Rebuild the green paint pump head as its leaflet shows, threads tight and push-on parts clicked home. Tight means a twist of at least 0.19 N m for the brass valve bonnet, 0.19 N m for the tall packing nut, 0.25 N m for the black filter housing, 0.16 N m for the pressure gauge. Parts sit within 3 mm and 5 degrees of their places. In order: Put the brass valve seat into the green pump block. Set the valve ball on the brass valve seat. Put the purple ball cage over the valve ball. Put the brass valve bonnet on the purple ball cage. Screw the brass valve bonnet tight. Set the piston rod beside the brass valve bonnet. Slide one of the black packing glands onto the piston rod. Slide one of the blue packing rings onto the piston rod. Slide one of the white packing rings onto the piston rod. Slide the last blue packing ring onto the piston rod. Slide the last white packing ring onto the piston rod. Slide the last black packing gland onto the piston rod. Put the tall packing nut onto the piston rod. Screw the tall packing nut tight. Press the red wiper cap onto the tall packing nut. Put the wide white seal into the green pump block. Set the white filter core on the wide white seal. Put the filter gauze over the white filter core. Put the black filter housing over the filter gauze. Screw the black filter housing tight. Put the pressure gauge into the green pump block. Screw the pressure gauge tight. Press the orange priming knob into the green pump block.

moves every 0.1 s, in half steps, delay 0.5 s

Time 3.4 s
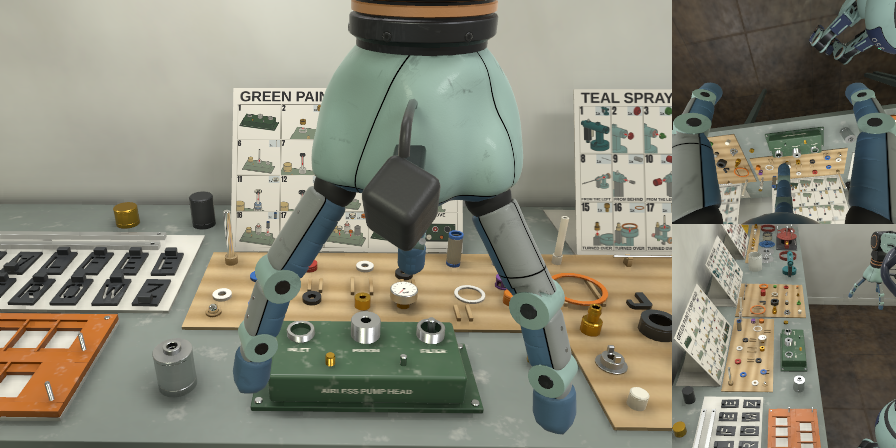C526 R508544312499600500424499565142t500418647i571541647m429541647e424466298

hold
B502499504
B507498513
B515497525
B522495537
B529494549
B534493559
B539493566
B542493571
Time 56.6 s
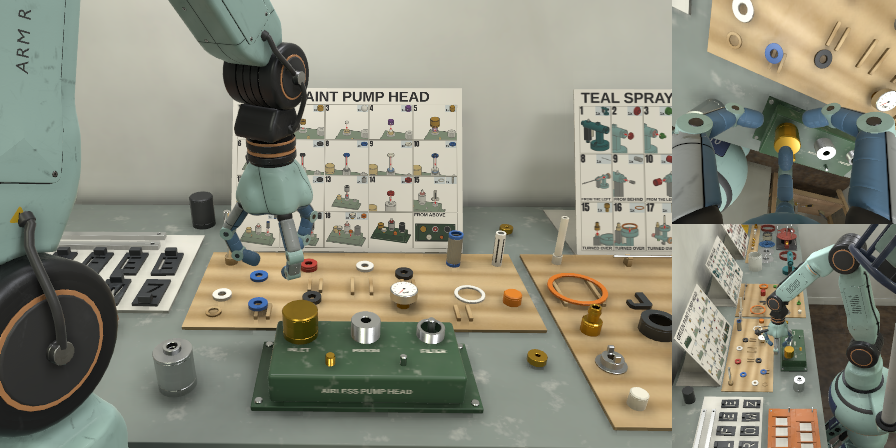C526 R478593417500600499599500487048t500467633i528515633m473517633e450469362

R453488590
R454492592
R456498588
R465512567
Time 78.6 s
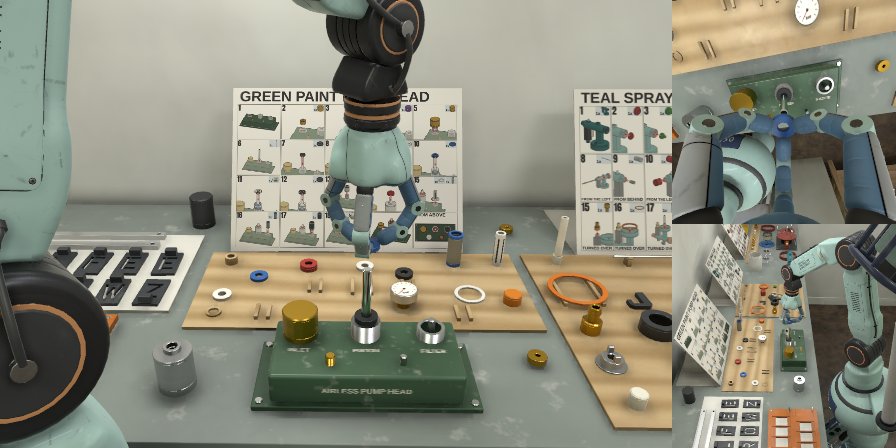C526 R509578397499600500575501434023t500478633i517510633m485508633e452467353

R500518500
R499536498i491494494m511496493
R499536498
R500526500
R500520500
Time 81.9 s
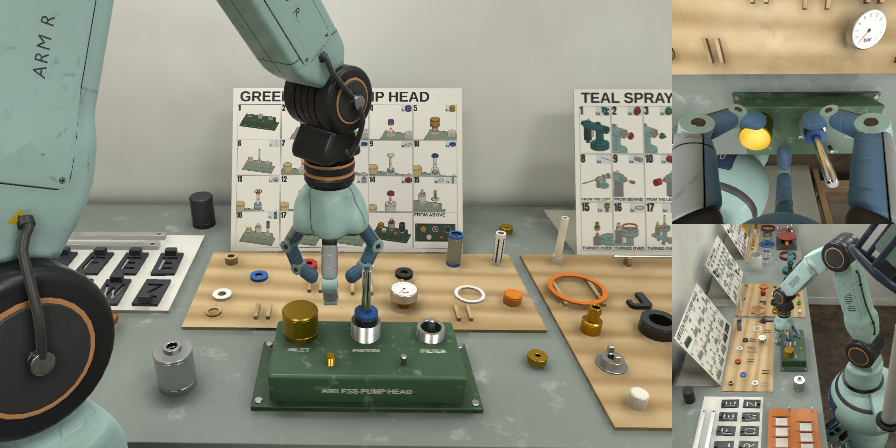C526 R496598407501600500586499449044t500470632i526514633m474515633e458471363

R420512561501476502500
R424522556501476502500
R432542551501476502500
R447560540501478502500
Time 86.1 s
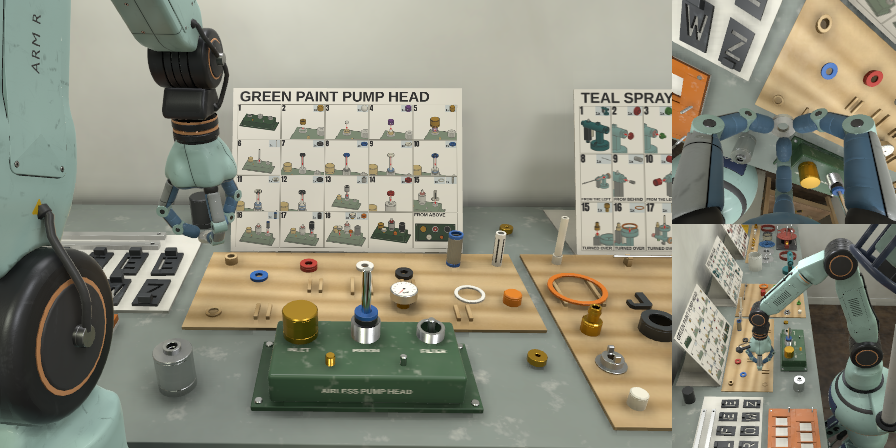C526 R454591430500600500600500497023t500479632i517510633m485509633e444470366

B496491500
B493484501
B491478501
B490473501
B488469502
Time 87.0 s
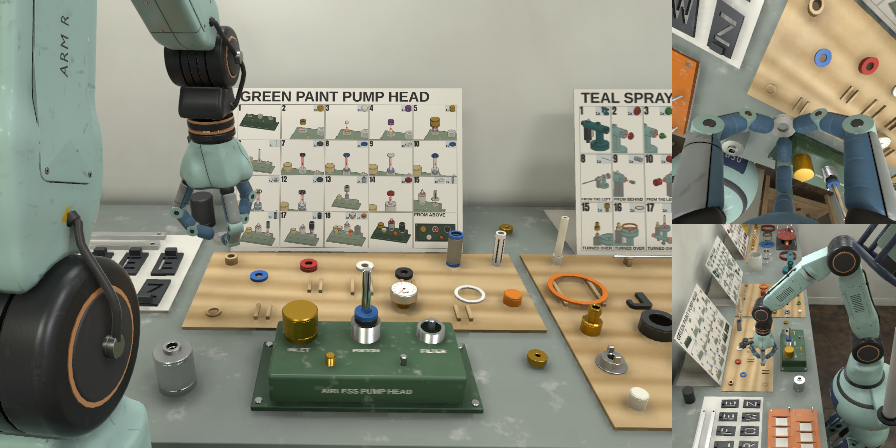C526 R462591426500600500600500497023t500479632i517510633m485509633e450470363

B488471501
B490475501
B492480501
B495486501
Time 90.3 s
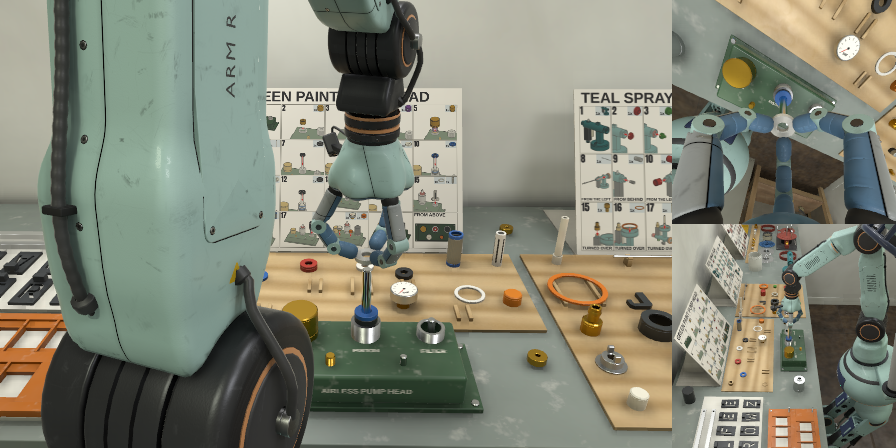C526 R510583397500600500600500498023t500479633i518509633m485508633e481465335

R500552500
R500554500
R500542500
R500526500
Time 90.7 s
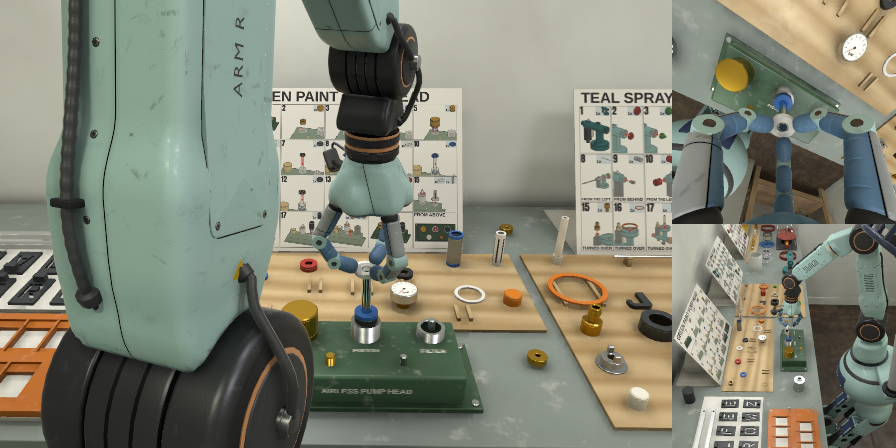C526 R510589397500600500600500498023t500479633i518509633m485508633e483467340

R500512500
hold
hold
hold
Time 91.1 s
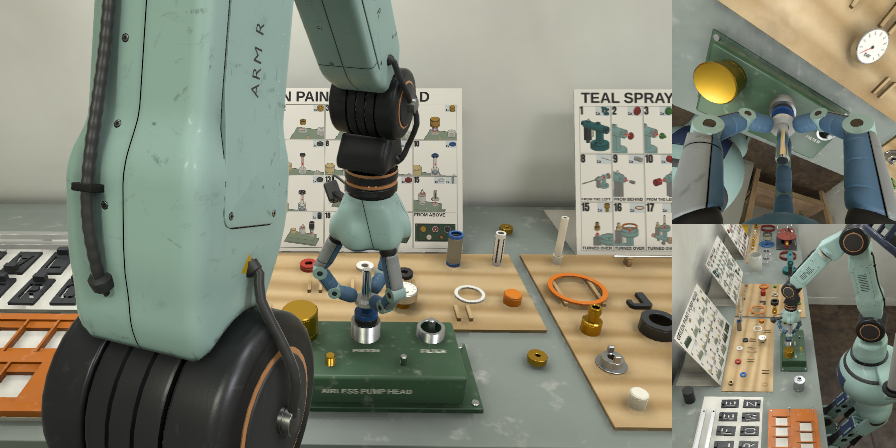C526 R510599397500600500600500498023t500479633i518509633m485508633e486469346

hold
Rt500505498i494496497m506496496
R500500500t500501499i498499499m502499499
R500498500t500498500i501501500m499501500
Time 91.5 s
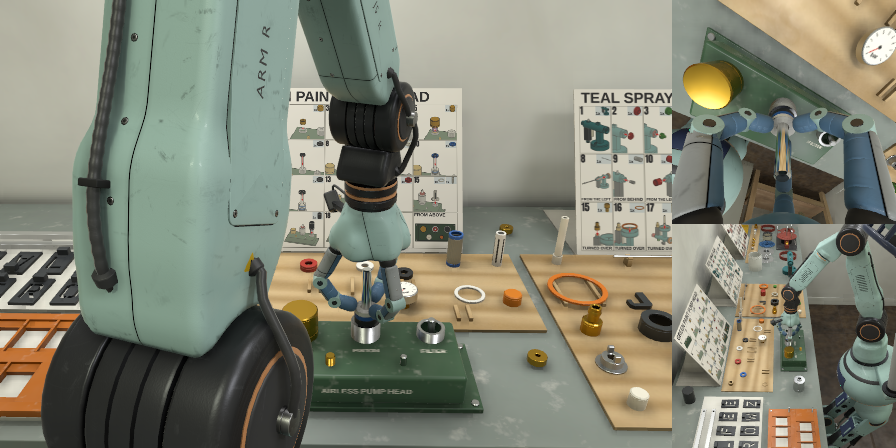C526 R510601397500600500600500498023t500479633i518509633m485508633e487470349

R497494499t500496500i503502500m497502500
R484480500t500493500i506504500m492505500
R467468503t500492500i508505500m489506500
R440478516t500495500
R420496533m495503500
R422508557
R436514577i500501500
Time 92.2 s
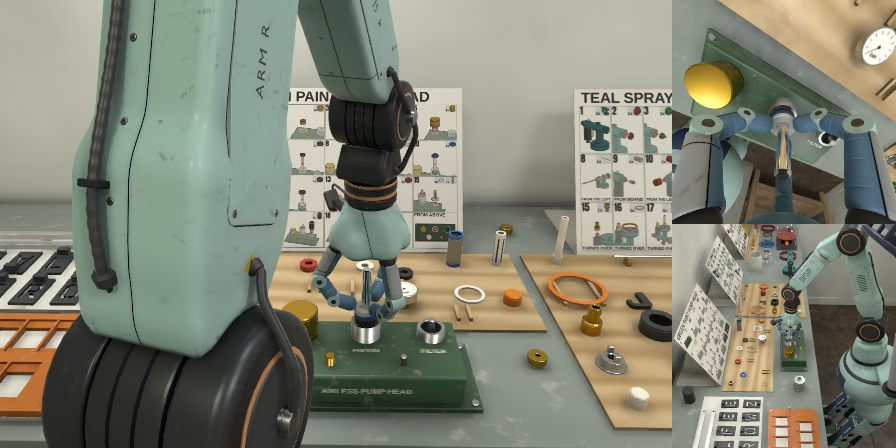C526 R510600397500600500600500498025t500477633i518509633m484509633e487469348

R446518587
R451518591
R453518594
R454518592
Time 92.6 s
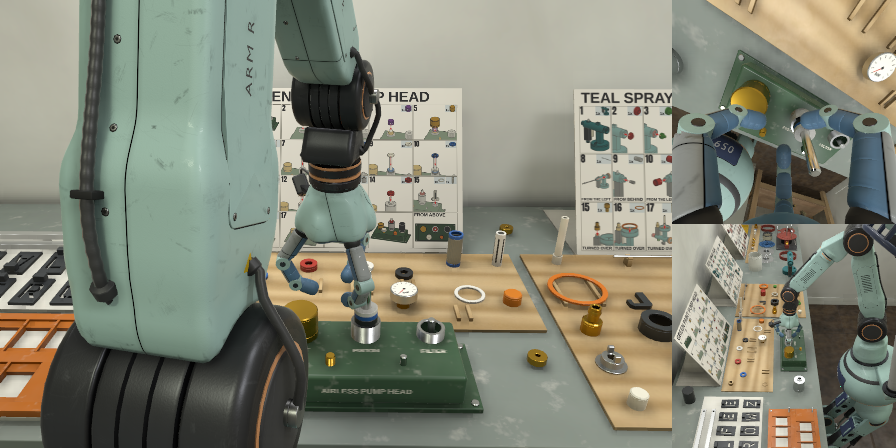C526 R498596400501600500600499498043t500470633i526514633m474514633e482468345

R455518593
R455522593
R456534588
R462546578
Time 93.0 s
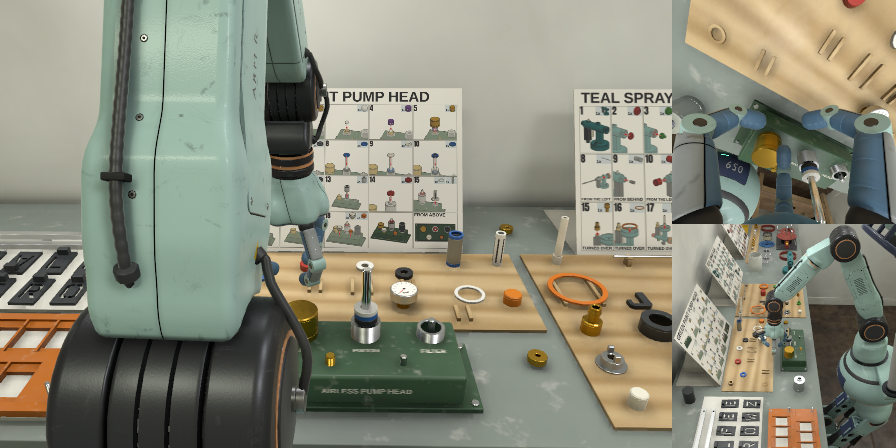C526 R485599418501600499600499498044t500470633i526515633m474515633e480474358

R475554552
R489552525
R496532509
hold
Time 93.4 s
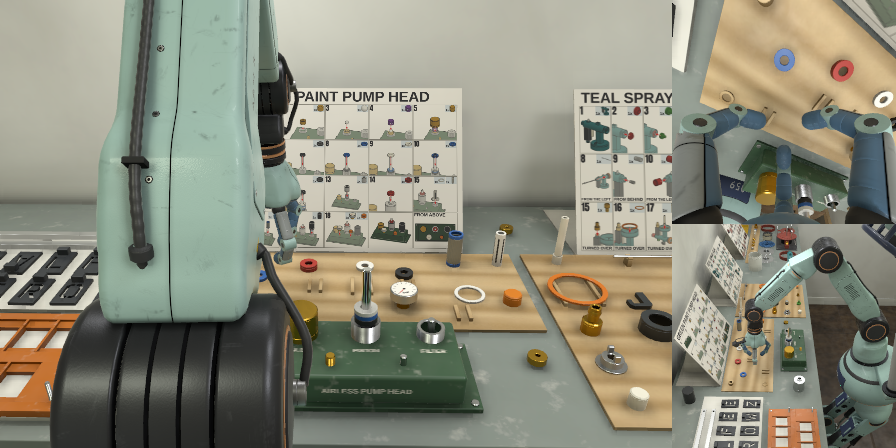C526 R473604440501600499600499498044t500470633i526515633m474515633e475486377

hold
hold
hold
hold
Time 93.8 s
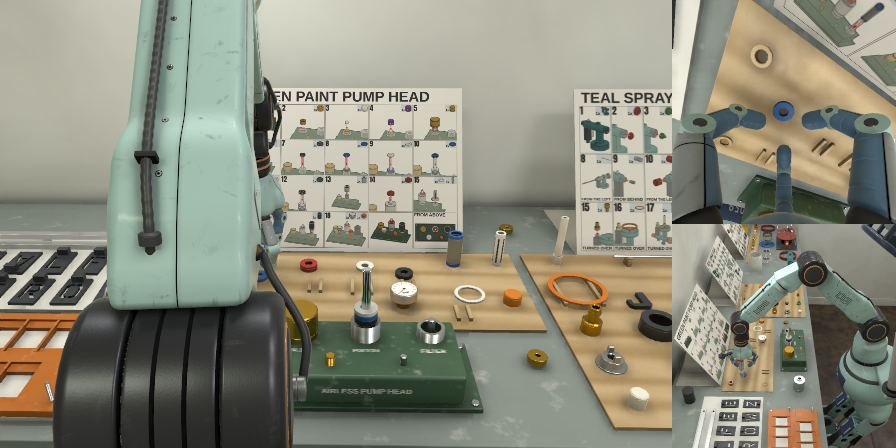C526 R468614450501600499600499498044t500470633i526515633m474515633e474494385

hold
R502514499t500506500i495497500m505497500
R502528499
R502530499t500506500
R500524500t500504500i495497500m505497500
R500514500t500503500i495497500m505497500
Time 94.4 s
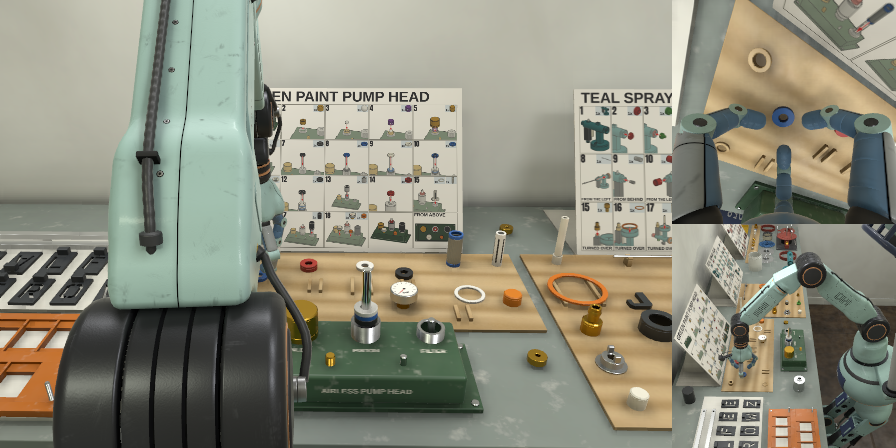C526 R468615450500600500600500498044t500470633i526515633m474515633e474495385

Rt500503500m505497500
Rt500503500i495497500m505497500
Rt500504500i495497500m505497500
Rt500499499i499499499m501500499
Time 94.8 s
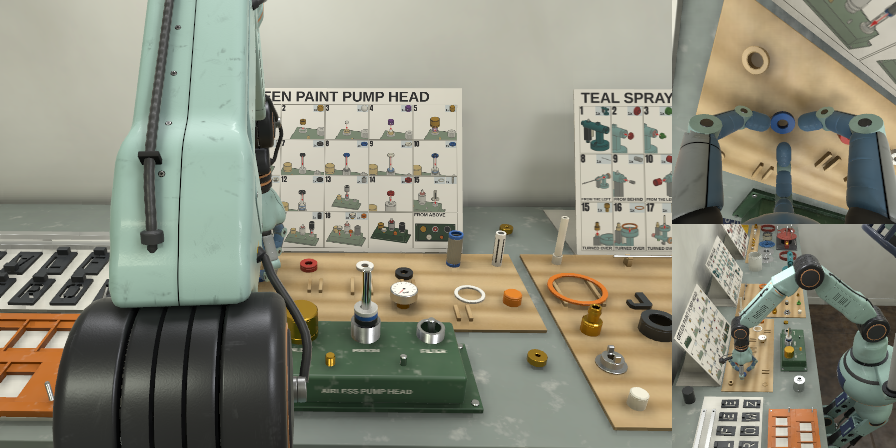C526 R469620450500600500600500498033t500476633i522512633m478512633e474497387

Rt500502498i496498497m504498497
Rt500504496i492496494m508496494
Rt500507496i490495493m510495493
Rt500504497i493496495m507496495
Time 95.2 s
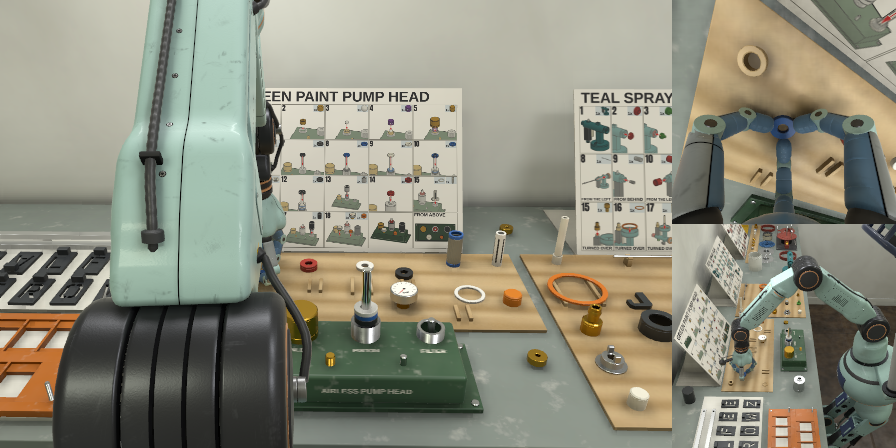C526 R469622450500600500600500498023t500479633i517510633m484509633e474498388

Rm507496496
hold
hold
R505474493
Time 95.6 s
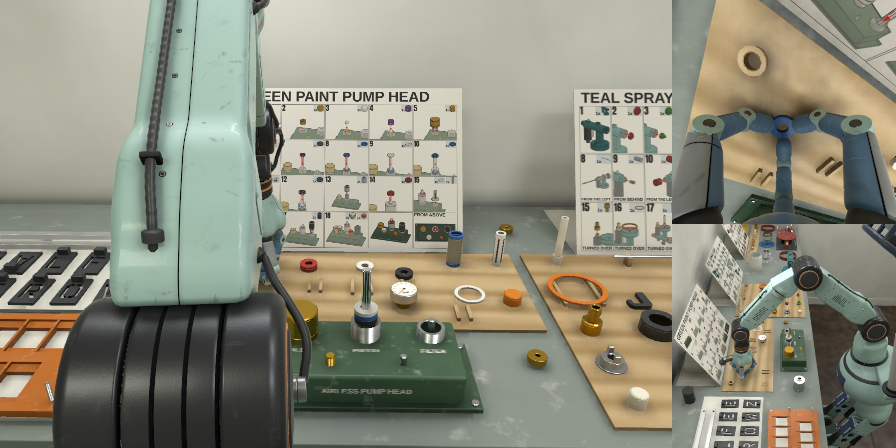C526 R469622450500600500600500498023t500479633i516509633m484509633e474498388

R514448480
R531436459
R545434442
R551436433
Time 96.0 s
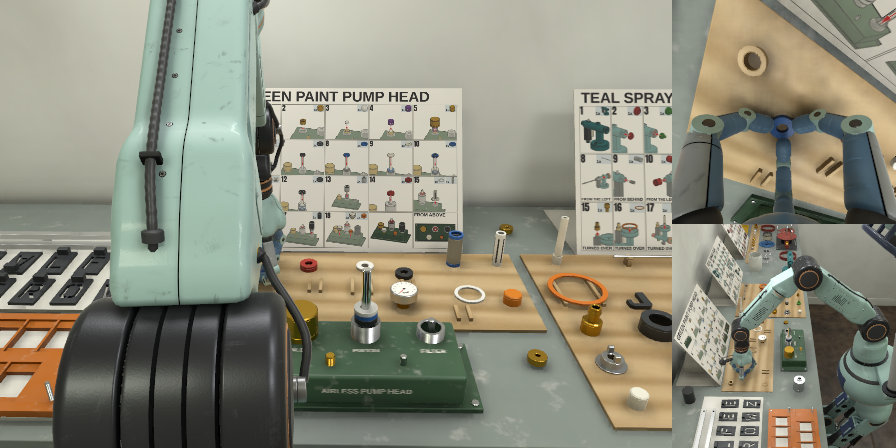C526 R469622450500600500600500498023t500479632i516509633m484509633e474498388

R554440429t500506498i492495495m509496495
R555442428t500506497i491495494m510495494
R555444428i491494494
R556442426m510495493
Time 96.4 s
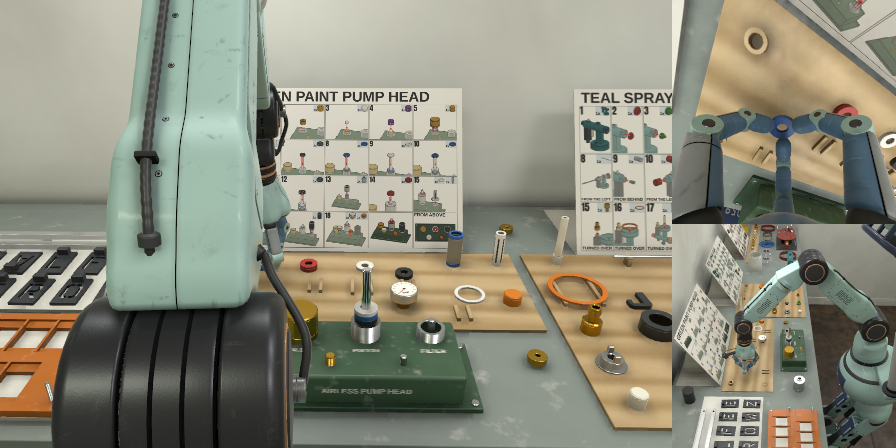C526 R472613445500600500600500498023t500479632i516509633m484509633e475490381

R556442426t500507496
R556442426
R555444428
R557444427
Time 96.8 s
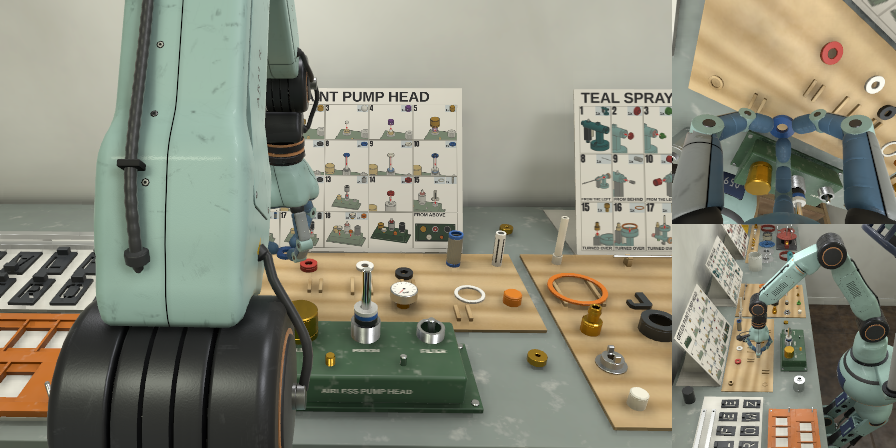C526 R485597428500600501600500498023t500479633i516509633m484509633e481475361

R555452428
R545478442
R531502461
R517506481
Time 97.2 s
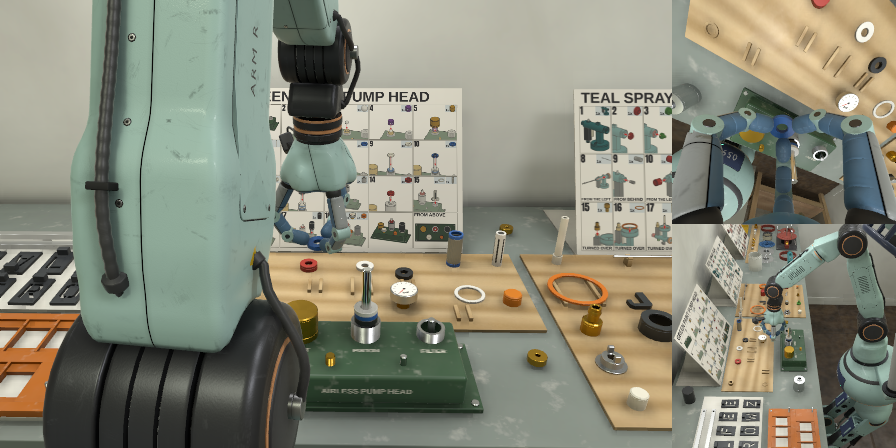C526 R497585413500600501600500498023t500479633i516509633m484509633e482468343

Rt500505497i492495494m509496494
Rt500504498i494495496m507497496
hold
hold
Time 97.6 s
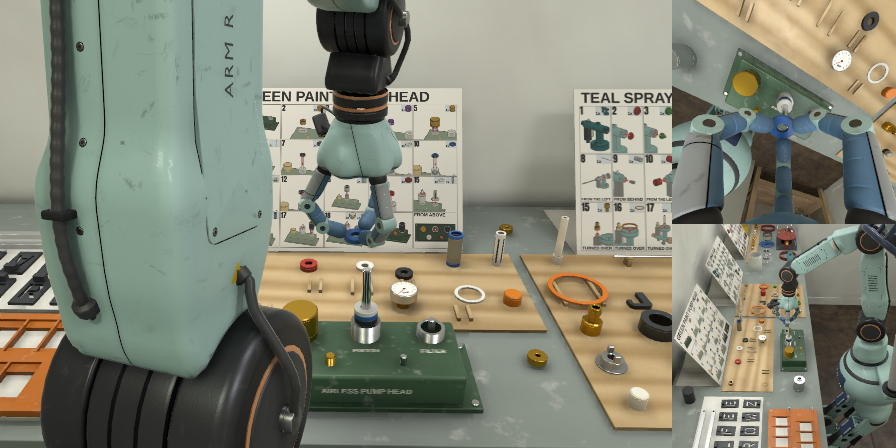C526 R508577399499600501600501498023t500479633i516509633m484509633e480465333

hold
hold
R502522499
R503542498
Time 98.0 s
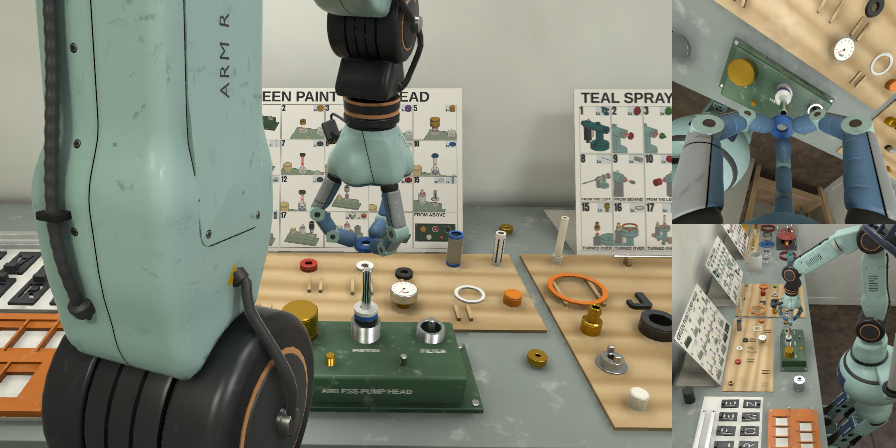C526 R509578398500600500600500498023t500479633i516509633m484509633e480465333

R503538501
R500528500
R500524500
R500528500
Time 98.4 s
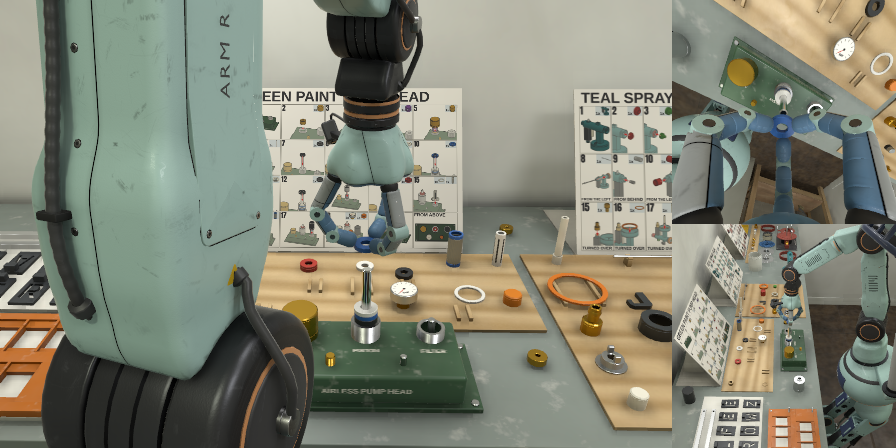C526 R509578398500600500600500498023t500478633i517509633m484509633e480465333

R500544500
R500558500
R500550500
R500534500t500506497i492495495m508495495
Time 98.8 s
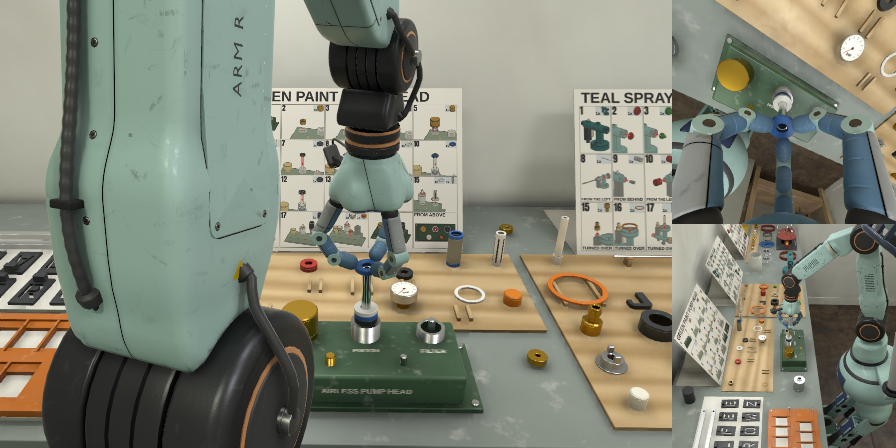C526 R510587397500600500600500498023t500478633i517509633m484509633e483466339

R500518500t500505497i493496495m507496495
Rm506496496
Rm507496495
Rt500506497i492495495m508495495
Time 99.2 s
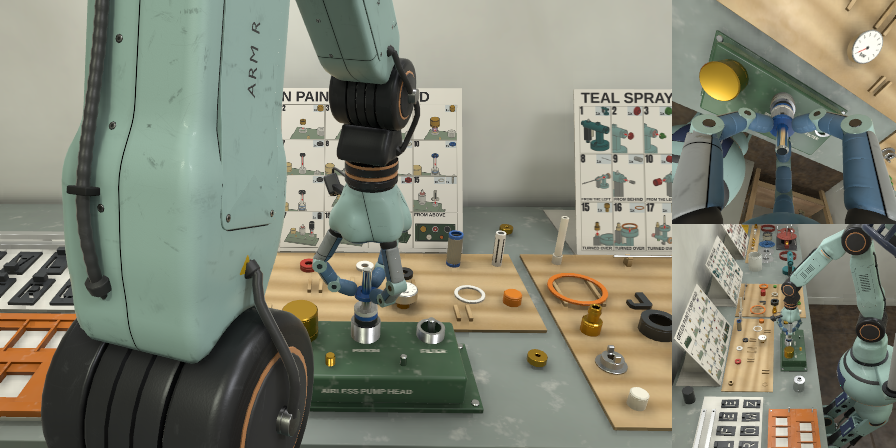C526 R510598397500600500600500498023t500478633i517509633m484509633e486469346

Ri491494494
Rt500507496m509495494
Rt500505497i493495495m507496495
R500500500t500502499i497498498m503498498
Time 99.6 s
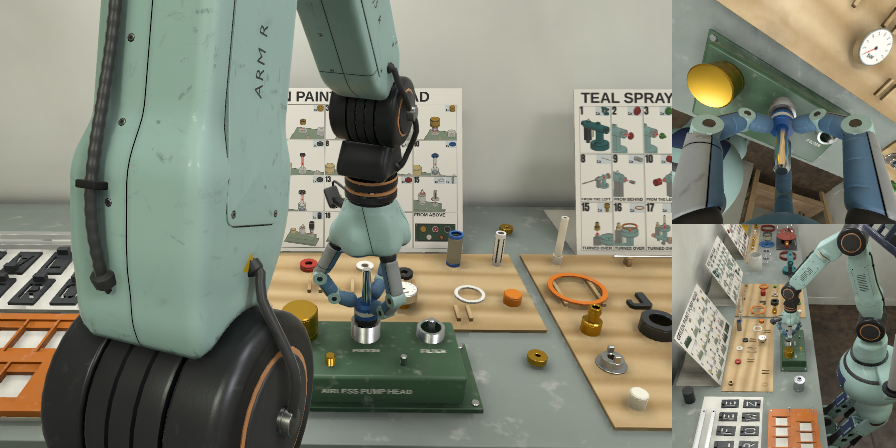C526 R510600397500600500600500498023t500479633i516509633m484509633e487469348

Rt500499500i501500500m499500500
R500498500t500497500i503502500m497502500
R500496500t500494500i505503500m495503500
R502482508t500492500i509506500m490506500
R506468522m492505500
R507484552
R507510584t500499500m498502500
R506524601
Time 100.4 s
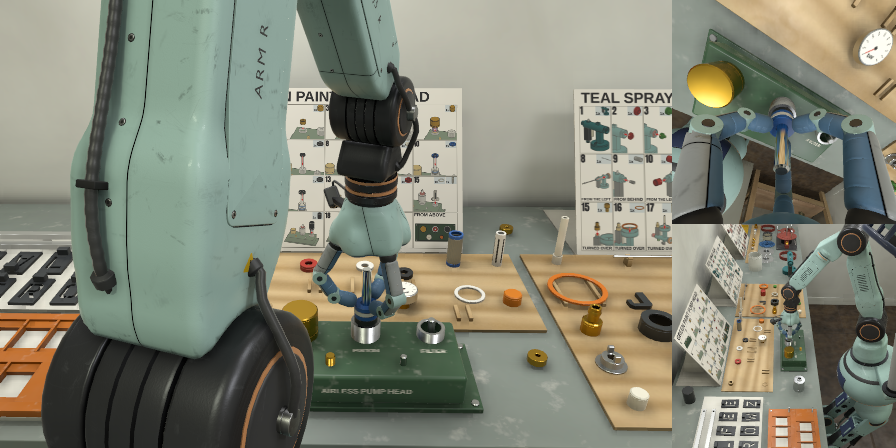C526 R510599397500600500600500498026t500477633i518509633m483509633e486469347

R504528602
R504528597
R505526596503500501500
R506526601
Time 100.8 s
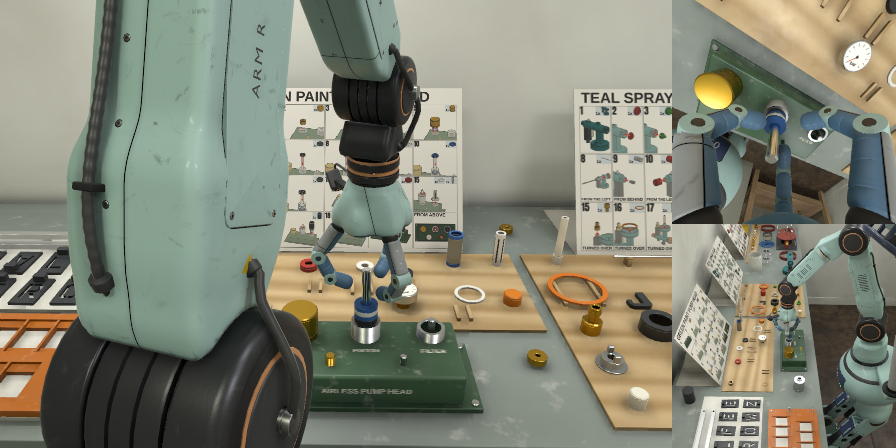C526 R511595403500600500600500498043t500470632i525514633m475514633e487470348

R506528601
R505532599
R504536590
R503542568
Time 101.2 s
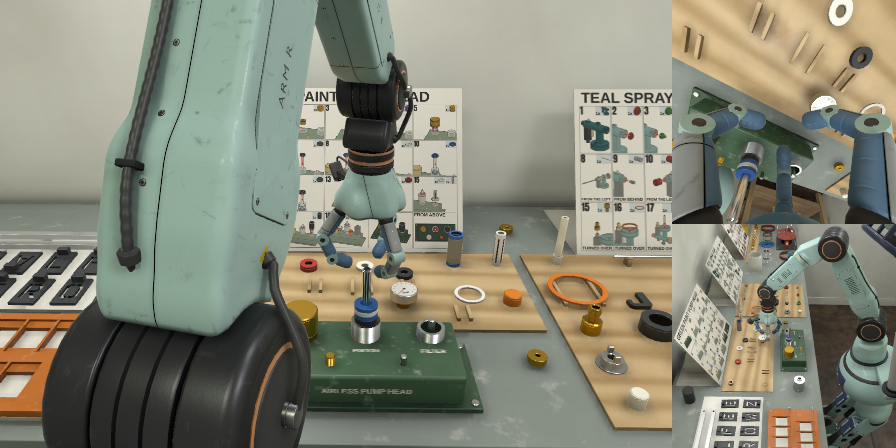C526 R512601425500600499600500498044t500470633i526515633m474515633e491479365

R502542543
R502528520
hold
hold
